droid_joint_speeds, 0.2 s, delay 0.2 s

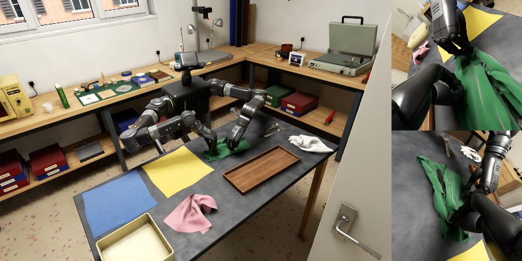R joints 95 56 -72 126 84 -68 19, 430 -125 45, -1 0 -100, 61 79 -1, 0, tips 13 48 124, 22 51 126, 4 48 126, -13 47 122, -28 49 109. L joints 97 22 -77 86 103 -69 -28, 510 -35 37, 0 0 -100, -1 100 0, 0, tips 16 -43 123, 24 -53 125, 6 -51 125, -10 -41 60, -21 -40 55. Torso joints 176. Base. Camera 1252 -754 823, -70 46 -54, 59 80 -8

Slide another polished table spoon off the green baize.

[0.00, 0.00, 0.01, -0.01, 0.05, 0.00, -0.06, 1.00, 0.000, 0.000, 0.000, 0.000, 0.000, 0.000, 0.000, 0.000, 0.000, 0.000, 0.000, 0.000, 0.000, 0.000, 0.000, 0.03, 0.00, -0.10, 0.00, 0.04, 0.08, -0.01, 1.00, 0.000, 0.000, 0.000, 0.000, 0.000, 0.000, 0.000, 0.000, 0.000, 0.000, 0.000, 0.000, 0.000, 0.000, 0.000, -0.001, 0.000, 0.000, 0.00]
